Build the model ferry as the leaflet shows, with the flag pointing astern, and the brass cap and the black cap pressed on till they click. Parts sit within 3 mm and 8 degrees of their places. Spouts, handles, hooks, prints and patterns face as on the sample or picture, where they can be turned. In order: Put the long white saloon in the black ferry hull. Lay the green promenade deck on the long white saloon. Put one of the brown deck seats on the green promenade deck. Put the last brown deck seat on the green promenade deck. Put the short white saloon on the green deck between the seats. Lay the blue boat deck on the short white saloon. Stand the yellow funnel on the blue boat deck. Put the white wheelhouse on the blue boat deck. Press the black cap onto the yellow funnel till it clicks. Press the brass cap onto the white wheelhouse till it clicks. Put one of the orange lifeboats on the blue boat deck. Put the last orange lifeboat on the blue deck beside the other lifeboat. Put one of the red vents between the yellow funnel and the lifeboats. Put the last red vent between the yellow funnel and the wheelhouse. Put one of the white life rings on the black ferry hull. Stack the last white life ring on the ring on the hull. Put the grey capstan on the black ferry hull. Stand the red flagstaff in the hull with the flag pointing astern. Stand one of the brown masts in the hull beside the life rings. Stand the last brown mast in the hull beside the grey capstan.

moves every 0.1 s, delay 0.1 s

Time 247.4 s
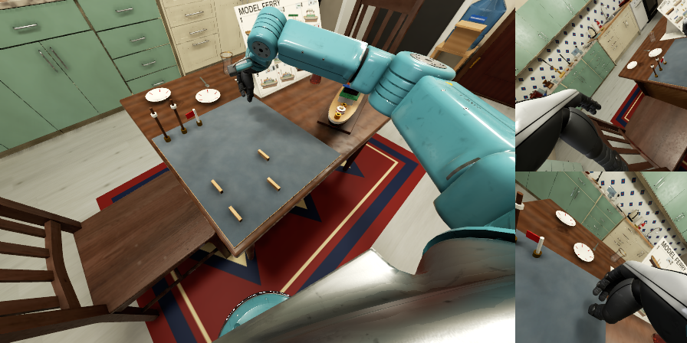C554 R490582383502600505459497591016t515531625i524563626m506563625e565543326 L384509254500600500542500409096t515512623i521394624m504394625e374516190 E474554

R444502488500490499500e454498499
R444502488499490499500e452498495
R445501489499490499500e450498491
R448500490500490500500e452497488
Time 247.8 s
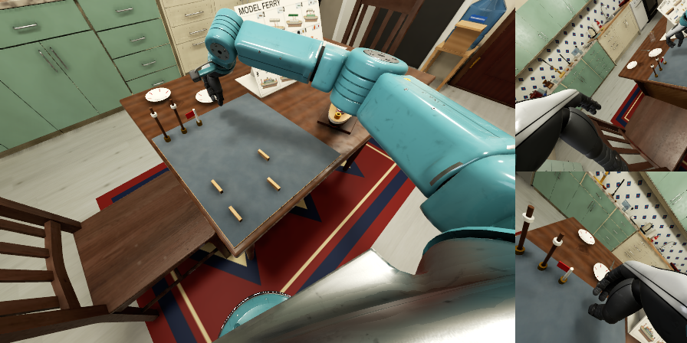C554 R464583378504600504445499583016t515531625i524563626m506563625e540542325 L384509254500600500542500409096t515512623i521394624m504394625e375516190 E474554

R454502490500492500500e456497486
R466506493500494500500
R479509496
R491507499
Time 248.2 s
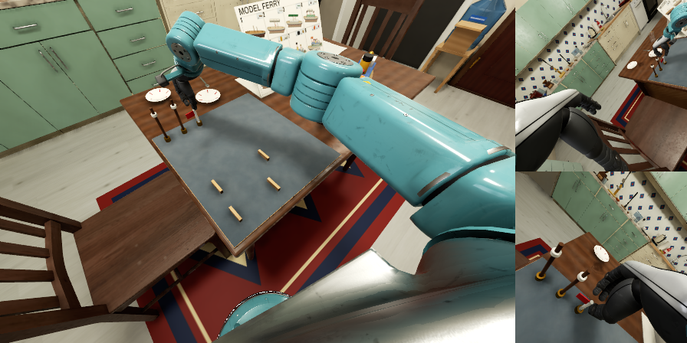C554 R447585375504600504436500577016t515531625i524563626m506563625e525541320 L384509254500600500542500409096t515512623i521394624m504394625e375516190 E474554

hold
R500500500500499500500
hold
R500500500
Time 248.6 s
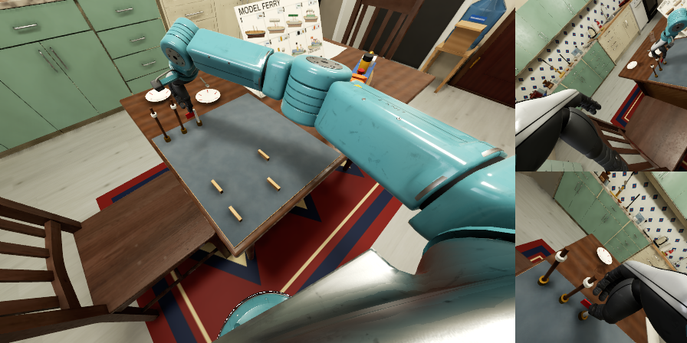C554 R446586375504600504436499577016t515531625i524563626m506563625e524542320 L384509254500600500542500409096t515512623i521394624m504394625e374516190 E474554

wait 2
R500505500501500499500
R499511499502499499500
R499513499
R500512500t500504500i500496500m500497500
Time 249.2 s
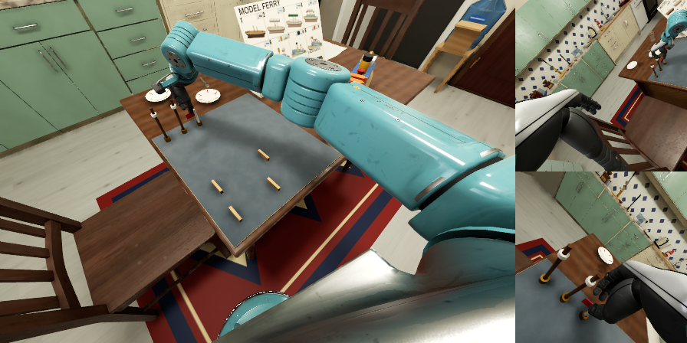C554 R446589374505600505435499576016t515531625i524563626m506563625e524543319 L384509254500600500542500409096t515512623i521394624m504394625e374516190 E474554

R500510500t500506500i500494500m500495500
R500509500i500494500m500495500
Rt500505500i500494500m500495500
Rt500505500i500494500m500495500
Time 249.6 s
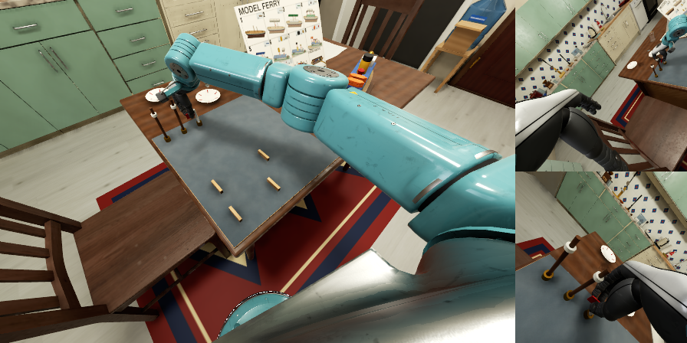C554 R446592374505600506435499576007t515536625i524558626m506558625e524545319 L384509254500600500542500409096t515512623i521394624m504394625e374516190 E474554

R500500500t500505500i500494500m500495500
Rt500505500m500495500
Rt500505498i499496498m500498499
Rt501510496i498495497m500496497
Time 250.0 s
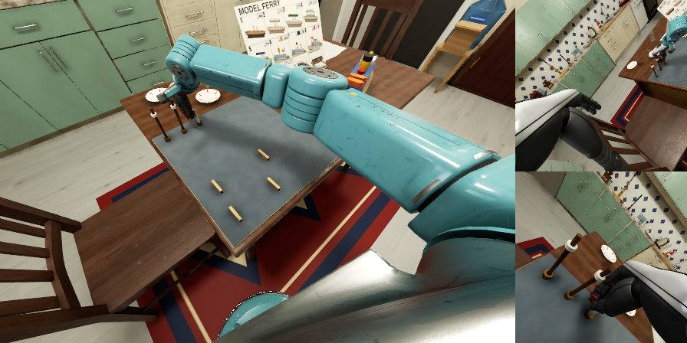C554 R446593374505600506435499576000t515539625i524553627m506554626e524545319 L384509254500600500542500409096t515512623i521394624m504394625e374516190 E474554

Rt501514494i498494497m499495496
hold
Ri499493497m499494497
Ri499492497
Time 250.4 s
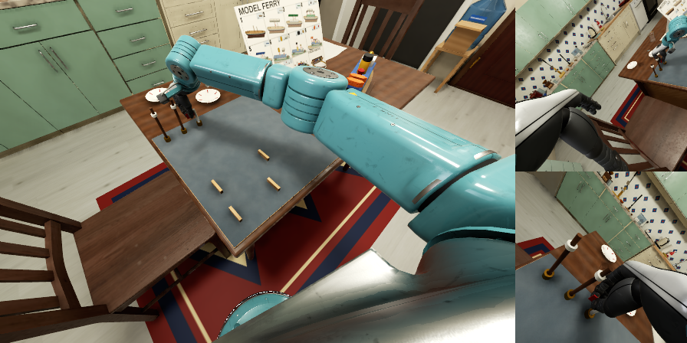C554 R446593374505600506435499576000t515541624i524553626m506554625e524545319 L384509254500600500542500409096t515512623i521394624m504394625e374516190 E474554

hold
R503494500
R508482499
R520474498500499500500
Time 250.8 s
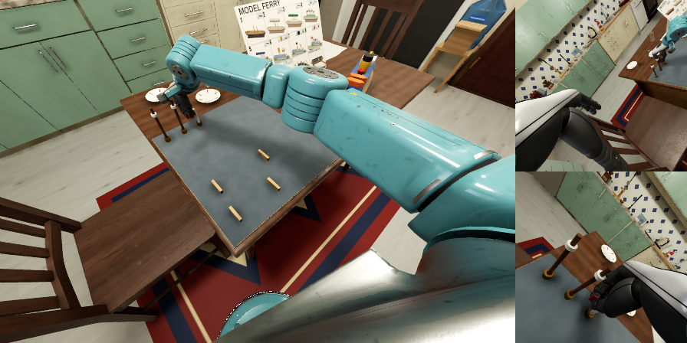C554 R446592374505600506435499576000t515541624i525552625m506554625e524545320 L384509254500600500542500409096t515512623i521394624m504394625e375516190 E474554

R535473498500498500500
R547476497499497501500e555492517
R551478496499497501500
R553480495499497501500
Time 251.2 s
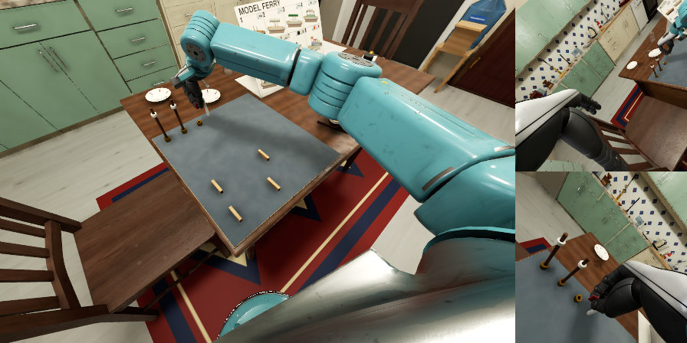C554 R461580373503600506432498574000t515541624i525552625m506554625e547541326 L384509254500600500542500409096t515512623i521394624m504394625e374516190 E474554

R553481496499497500500
R554485496499497500500
R555488496499497501500
R556492495498497501500t502514495e554497491
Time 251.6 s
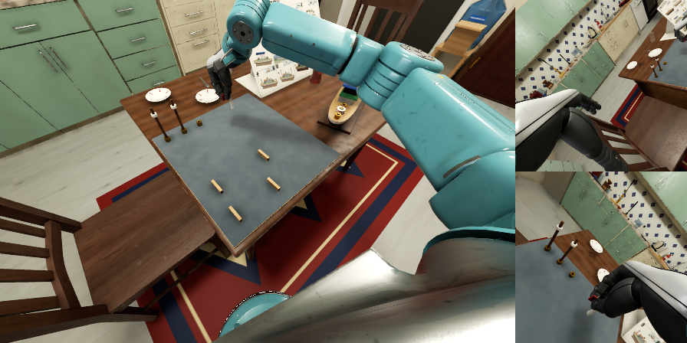C554 R480574371502600506430498571000t515541624i525552625m506554625e563541327 L384509254500600500542500409096t515512623i521394624m504394625e374516190 E474554

R556495496498497501500e552497487
R556497496499497500500e550498483
R556499496499497500500
R556500495499497501500
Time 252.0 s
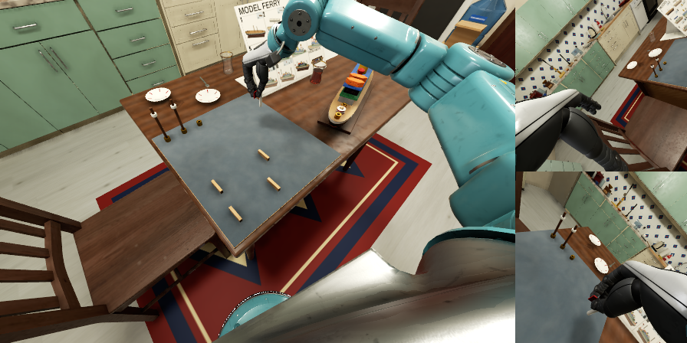C554 R507571369501600505427497568000t515541624i525552625m506554625e590540319 L384509254500600500542500409096t515512623i521394624m504394625e374516190 E474554

R555500496499497501500
R556500496499497501500
R555500496499497501500
R556500496499497501500
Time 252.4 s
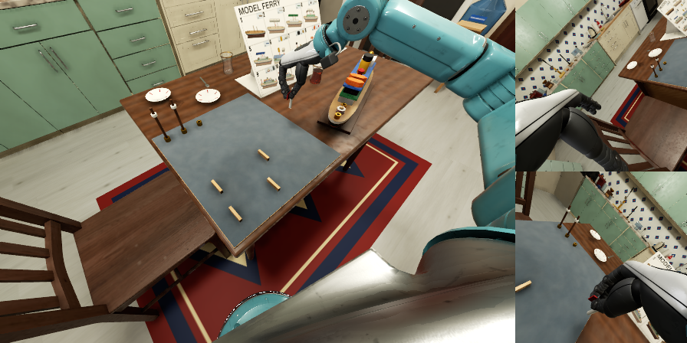C554 R527571367499600504424497565000t515541624i525552625m506554625e604539310 L384509254500600500542500409096t515512623i521394624m504394625e374516190 E474554

R555501495499497500500
R553500496500497500500
R548500496500498500500
R539502497499498501500
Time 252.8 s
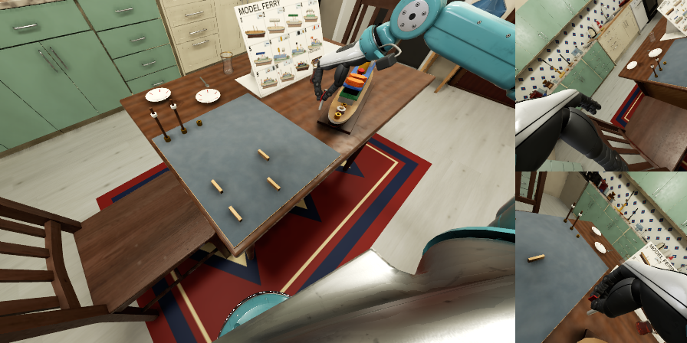C554 R552571364498600504421496561000t515541624i525552625m506554625e619536294 L384509254500600500542500409096t515512623i521394624m504394625e374516190 E474554

R527505498
R516505499
R507503500t503514495
hold
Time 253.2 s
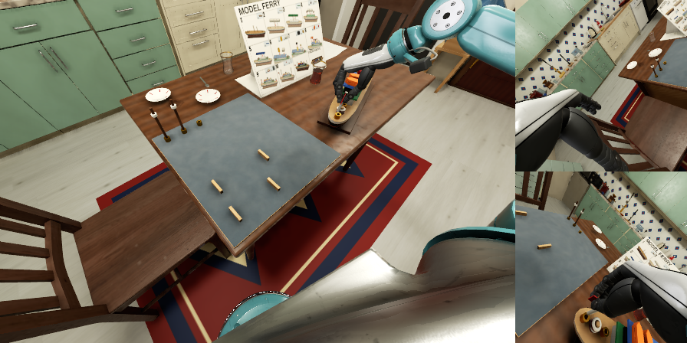C554 R562572363496600503420495560000t515541624i525552625m506554625e621535289 L384509254500600500542500409096t515512623i521394624m504394625e374516190 E474554

hold
hold
hold
R499501500500501499500
R499503501500502498500
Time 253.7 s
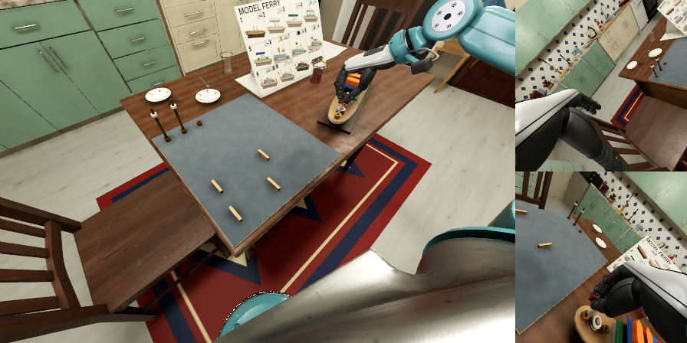C554 R562573364497600503421496561000t515541624i525552625m506554625e621535289 L384509254500600500542500409096t515512623i521394624m504394625e374516190 E474554

R499505501
R500507500
R500509500
R500509500
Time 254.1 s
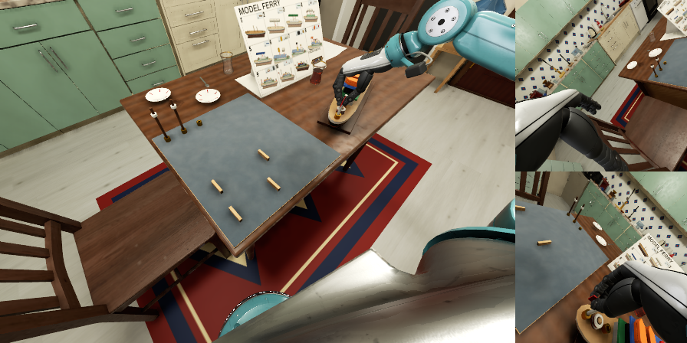C554 R562576364498600503421497562000t515541624i525552625m506554625e621535290 L384509254500600500542500409096t515512623i521394624m504394625e374516190 E474554

R500510500
R501510500
R501508500
hold
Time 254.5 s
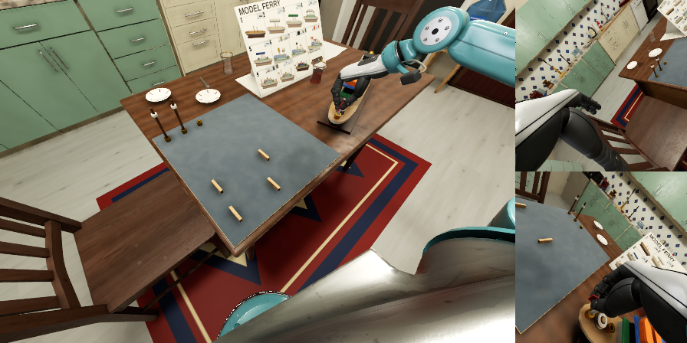C554 R562578364498600503421497562000t516541624i525552625m506554625e622535289 L384509254500600500542500409096t515512623i521394624m504394625e375516190 E474554

hold
hold
R501501501
R501500501t502510497i498494498m500496498
Rt501504499i499498499m500498499
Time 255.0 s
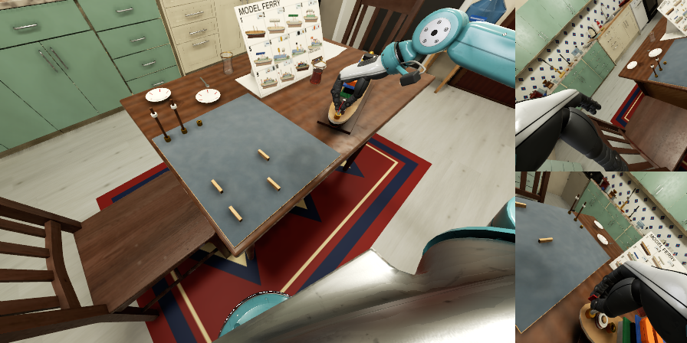C554 R562578364499600503421497562000t516541624i525552625m506554625e622535289 L384509254500600500542500409096t515512623i521394624m504394625e374516190 E474554

Rt500499500i500501500m500501500
Rt500499500m500501500
Rt500498500i500502500m500502500
Rt500498500i500502500m500502500
Rt500494500i501508500m500506500
Rt500495500i500507500m500505500
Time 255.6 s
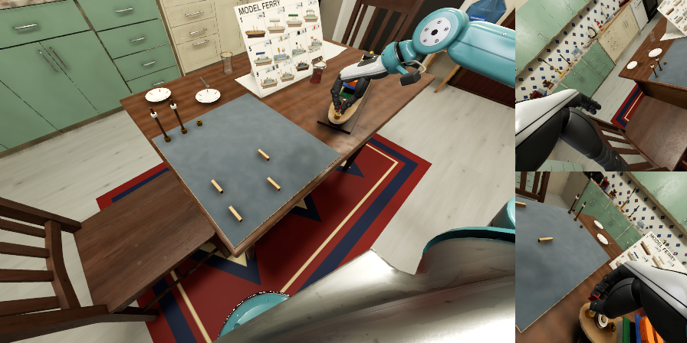C554 R562578364499600503421497562003t516538625i525555625m506556625e621535289 L384509254500600500542500409096t515512623i521394624m504394625e374516190 E474554

Ri499505500
hold
hold
hold
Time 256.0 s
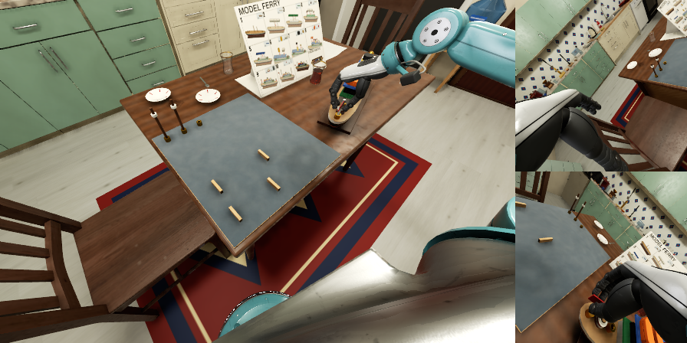C554 R562578364499600503421497562013t516533625i524561625m506561625e621535289 L384509254500600500542500409096t515512623i521394624m504394625e374516190 E474554

R500497500
R500486500
R496475500t499497500i500502500m500502500
R480476500t499492500i500507500m500508500
R463485500500501500500i500507500m500507500
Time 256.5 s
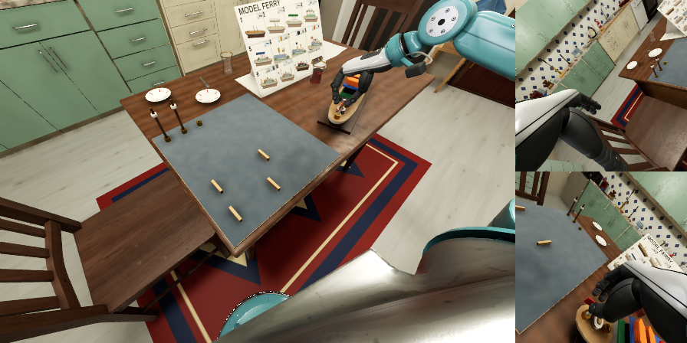C554 R561573364499600503421497562013t515533625i524561625m506561625e621535290 L384509254500600500542500409096t515512623i521394624m504394625e374516190 E474554

R452495499t500495500
R448500499500502500500e479504527
R447502499e474504529
R447501500500501500500e471505529
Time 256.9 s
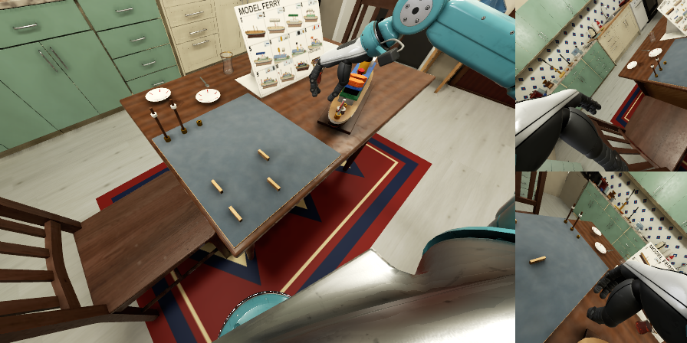C554 R544569364499600502422498563027t515526625i524568625m506568625e614537300 L384509254500600500542500409096t515512623i521394624m504394625e374516190 E474554

R447502499500501500500e469506528
R447502499500502500500
R447502500
R448502500500501501500
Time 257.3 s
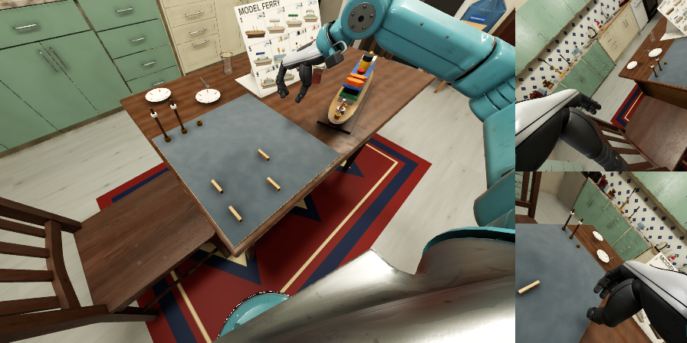C554 R519570364499600502424498565027t515526625i524568626m506568625e597540315 L384509254500600500542500409096t515512623i521394624m504394625e374516190 E474554

R451502499500501501500
R456502499501502500500
R464501500
R472501500
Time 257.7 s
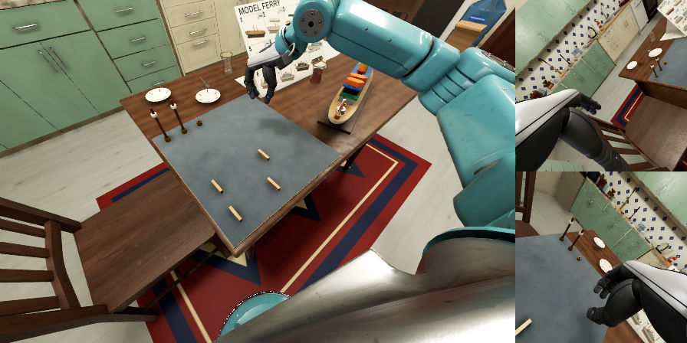C554 R501571364499600502425498566027t515526625i524568626m506568625e586541321 L384509254500600500542500409096t515512623i521394624m504394625e375516190 E474554

R484501500500500501500
hold
R500500500e501496500
hold
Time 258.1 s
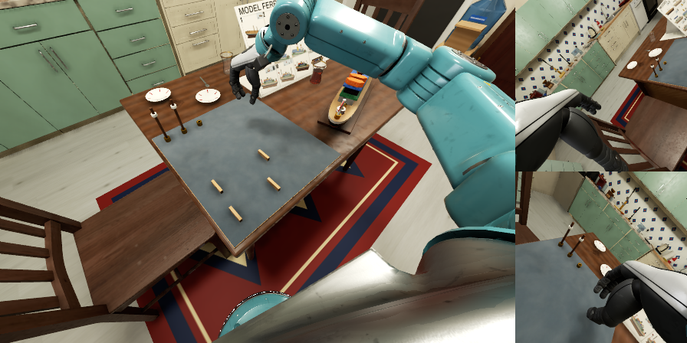C554 R493571364499600503425497567027t515526625i524568626m506568625e579541323 L384509254500600500542500409096t515512623i521394624m504394625e374516190 E474554

hold
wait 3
R501500500
hold
hold
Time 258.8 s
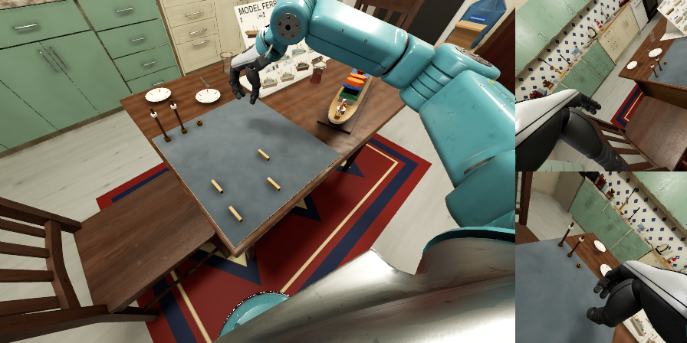C554 R494571364498600503425497567027t515526625i524568626m506568625e580540323 L384509254500600500542500409096t515512623i521394624m504394625e374516190 E474554

hold
B500496504
B502485514
B504471527
B507458539
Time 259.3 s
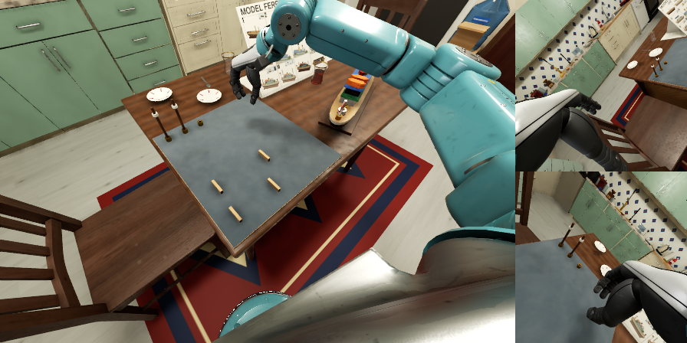C554 R494571364499600503425497567027t515526625i524568626m506568625e580540324 L384509254500600500542500409096t515512623i521394624m504394625e375516190 E474554

B509448548
B510444553
B510445553
B508450548
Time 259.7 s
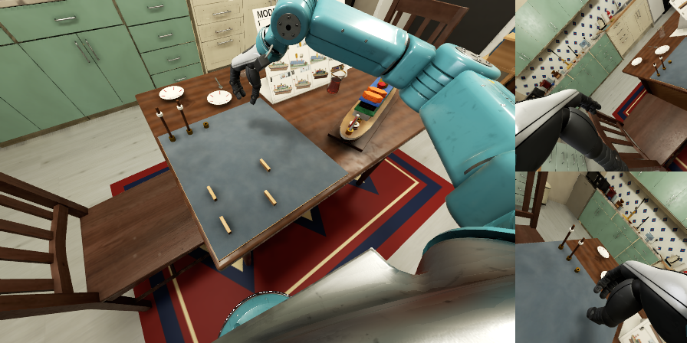C554 R494571364498600503425497567027t515526625i524568626m506568625e579540326 L384509254500600500542500409096t515512623i521394624m504394625e377516189 E474554

B506459539
B504473527
B502488513
hold
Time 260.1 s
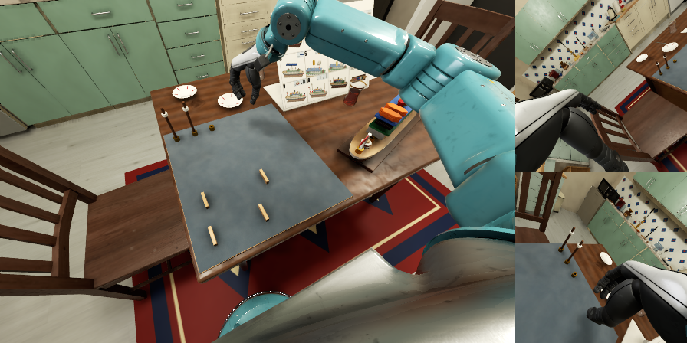C554 R493571364498600502425497567027t515526625i524568626m506568625e579540323 L384509254500600500542500409096t515512623i521394624m504394625e374516189 E474554

hold
hold
hold
hold
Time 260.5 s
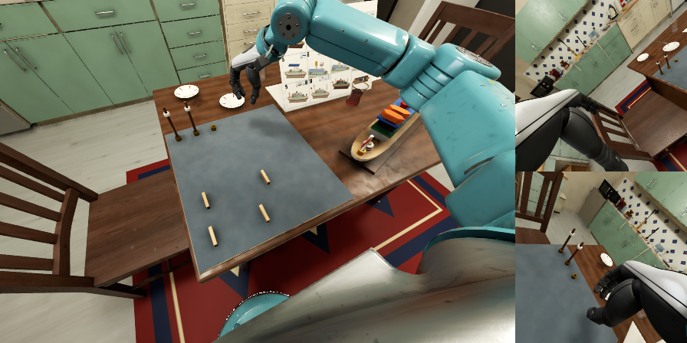C554 R494571364498600503425497567027t515526625i524568626m506568625e580540323 L384509254500600500542500409096t515512623i521394624m504394625e374516190 E474554

hold
R484499500
R466498500499501500500
R452497501499502499500
R446496501499502499500
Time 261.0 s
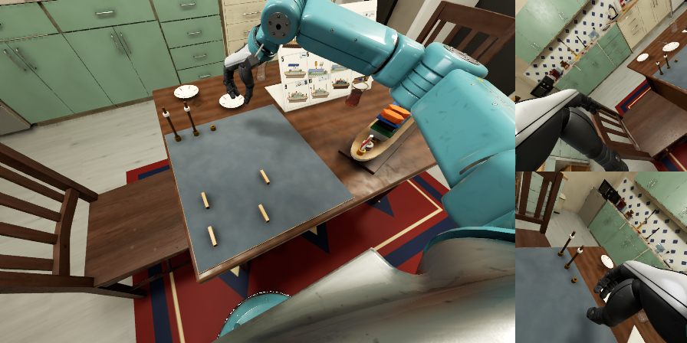C554 R487571364498600502426497567027t515526625i524568626m506568625e573540325 L384509254500600500542500409096t515512623i521394624m504394625e374516190 E474554

R444496500500502499500
R444496500500502500500
R449496500500502500500e448490495
R455497501500502500500e453490492
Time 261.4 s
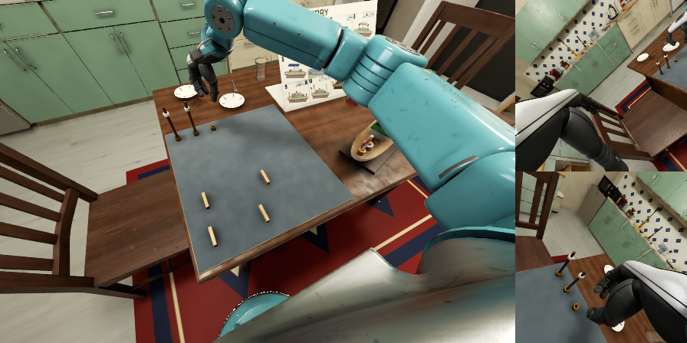C554 R462569365500600500428500569027t515526625i524568626m506568625e545537326 L384509254500600500542500409096t515512623i521394624m504394625e375516190 E474554

R467502501e466495493
R479508500500501500500
R491507501
R497502500
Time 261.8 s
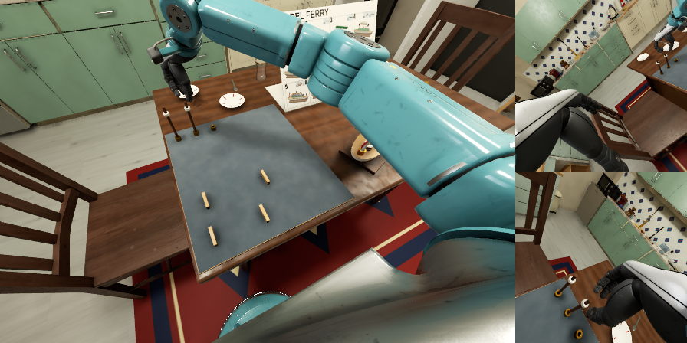C554 R450570365501600500429501571027t515526625i524568626m506568625e534536324 L384509254500600500542500409096t515512623i521394624m504394625e375516190 E474554

hold
hold
hold
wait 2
R499500500
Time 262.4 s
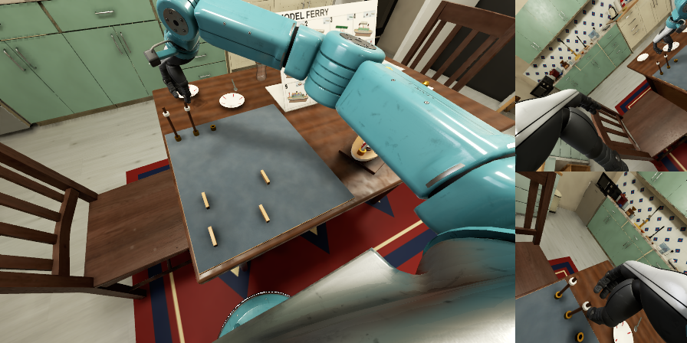C554 R450570365500600500429500571027t515526625i524568626m506568625e534536324 L384509254500600500542500409096t515512623i521394624m504394625e374516190 E474554

hold
hold
hold
R500506500
R500511500
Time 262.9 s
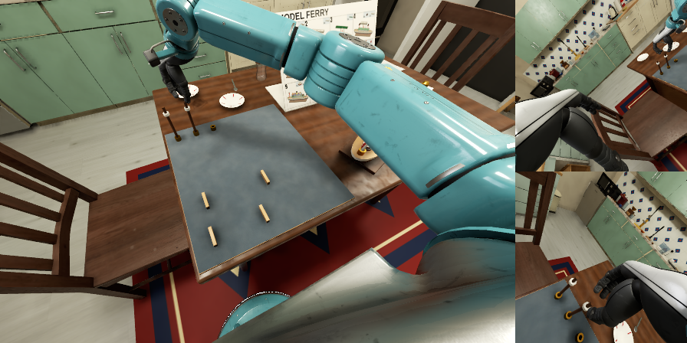C554 R449571365500600500429500571027t515526625i524568626m506568625e534536324 L384509254500600500542500409096t515512623i521394624m504394625e374516190 E474554

R500513500
R500511500
R501511500
R501511500t500504500i500497500m500498500
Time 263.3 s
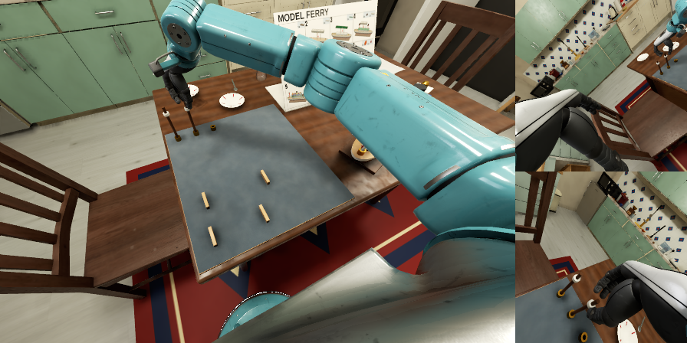C554 R449576365500600500429500571027t515526625i524568626m506568625e535539324 L384509254500600500542500409096t515512623i521394624m504394625e375516190 E474554

R500510500t500506500i500495500m500492500
R499508500t500506500i500495500m500490500
R500505500t500505500i500494500m500495500
Rt500505500i500494500m500496500
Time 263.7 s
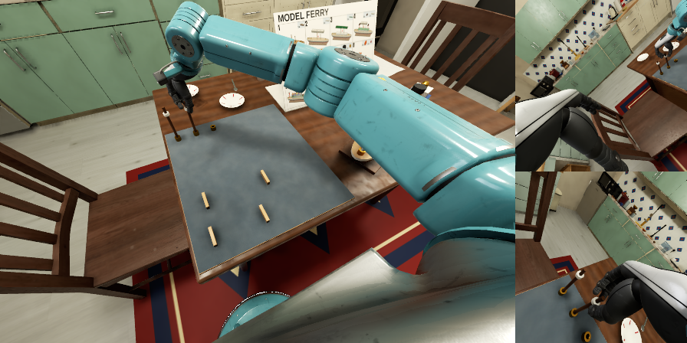C554 R449579365500600500429500571016t515531625i524563626m506560625e535541324 L384509254500600500542500409096t515512623i521394624m504394625e375516190 E474554

Rt500503499i500498499
Rt501507498i499497499m500496499
Rt501511496i499495498m500494498
hold
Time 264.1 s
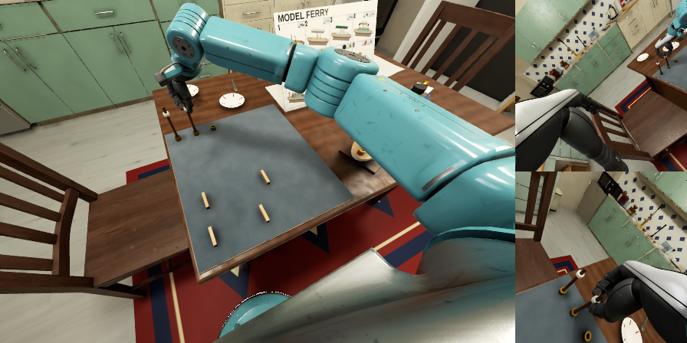C554 R449580365500600500429500571009t515535624i524560625m507558625e535541324 L384509254500600500542500409096t515512623i521394624m504394625e375516190 E474554

Rt501510497i499494498
hold
hold
R505487499500499500500
R514475497500498500500
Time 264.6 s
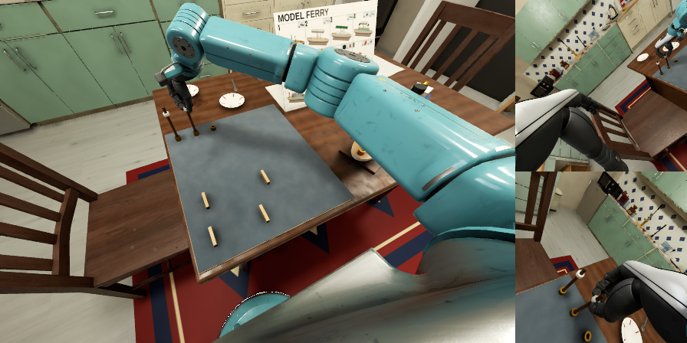C554 R450578365500600500429500570008t515535624i524559625m507557625e536540324 L384509254500600500542500409096t515512623i521394624m504394625e375516190 E474554

R530469495500495501500
R543472493500492500500e546490508
R551473492499490500500
R552473491499490500500
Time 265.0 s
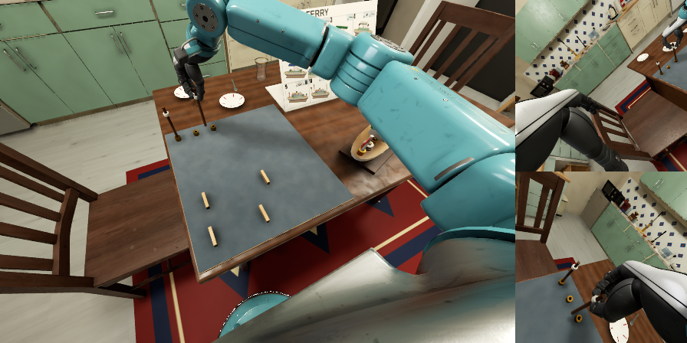C554 R465566362500600500422499563008t515535624i524559625m507557625e552537327 L384509254500600500542500409096t515512623i521394624m504394625e374516190 E474554

R553476491499490500500
R554478490499490500500
R556482490499490500500
R557485490499490500500
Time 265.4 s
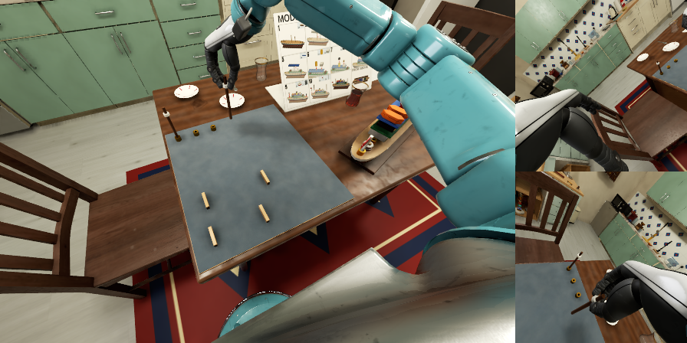C554 R485558358499600500415499553008t515535624i524559625m507557625e568536326 L384509254500600500542500409096t515512623i521394624m504394625e374516190 E474554

R558490490499490499500e549498485
R558493490499490499500e549498481
R558496490499490500500
R558499490499490500500
